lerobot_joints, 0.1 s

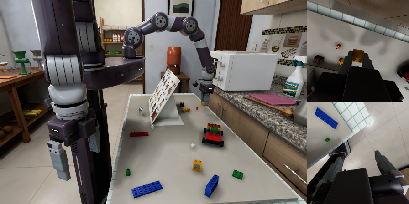R joints 57 33 22 126 -14 -1 -43, 207 -413 986, 0 0 -100, 0 -100 0, 94. L joints 27 60 23 71 -1 26 4, 460 396 894, 0 1 -100, 50 -86 -1, 31. Torso joints 860. Base. Camera 490 -665 1262, -32 88 -34, 94 35 1
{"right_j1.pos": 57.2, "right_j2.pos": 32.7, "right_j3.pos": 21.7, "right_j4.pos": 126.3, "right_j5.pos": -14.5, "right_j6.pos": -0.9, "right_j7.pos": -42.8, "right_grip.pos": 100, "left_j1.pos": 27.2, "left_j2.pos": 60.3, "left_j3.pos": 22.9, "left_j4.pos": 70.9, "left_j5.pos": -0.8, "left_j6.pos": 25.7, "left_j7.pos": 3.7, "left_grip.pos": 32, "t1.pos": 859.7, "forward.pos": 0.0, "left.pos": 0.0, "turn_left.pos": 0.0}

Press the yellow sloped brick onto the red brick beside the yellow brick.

{"right_j1.pos": 57.2, "right_j2.pos": 32.8, "right_j3.pos": 21.7, "right_j4.pos": 126.3, "right_j5.pos": -14.5, "right_j6.pos": -1.0, "right_j7.pos": -42.8, "right_grip.pos": 100, "left_j1.pos": 20.7, "left_j2.pos": 56.9, "left_j3.pos": 24.2, "left_j4.pos": 74.2, "left_j5.pos": 0.7, "left_j6.pos": 24.6, "left_j7.pos": 21.4, "left_grip.pos": 23, "t1.pos": 859.7, "forward.pos": 0.1, "left.pos": 0.0, "turn_left.pos": 0.0}
